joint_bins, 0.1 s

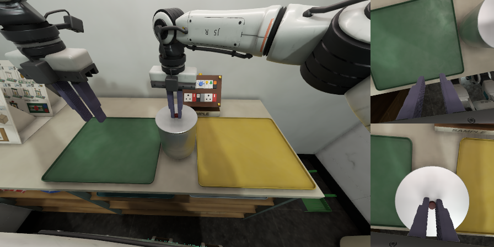R joints 110 -7 -103 59 -66 88 -117, 490 75 198, 0 0 -100, 0 -100 0, 14. L joints 129 62 -105 112 114 -101 51, 380 290 268, 0 0 -100, 0 -100 0, 32. Torso joints 355. Base. Head 6 46. Camera 150 8 505, 69 7 -72, 10 -100 0

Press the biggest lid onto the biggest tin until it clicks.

127 128 127 128 127 127 128 1 128 128 128 128 128 128 128 63 128 128 128 128 128 128
